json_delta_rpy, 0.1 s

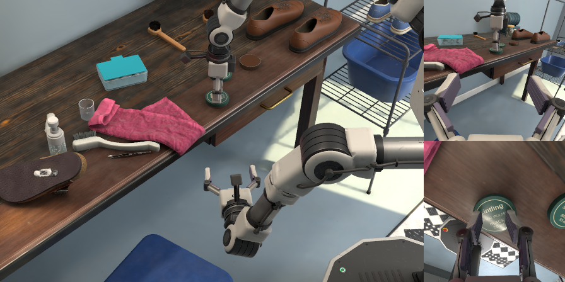R 577 -400 32, 0 -1 -100, -18 -98 1, 39. L 591 -43 87, -1 -100 0, -100 1 1, 96. Camera 788 1059 1249, -10 -72 -69, -99 11 3

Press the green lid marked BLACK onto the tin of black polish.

{"right": {"position": {"x": -0.2, "y": -0.5, "z": 1.8}, "grip": 0.83}, "left": {"position": {"x": -0.1, "y": -0.1, "z": 0.0}}}
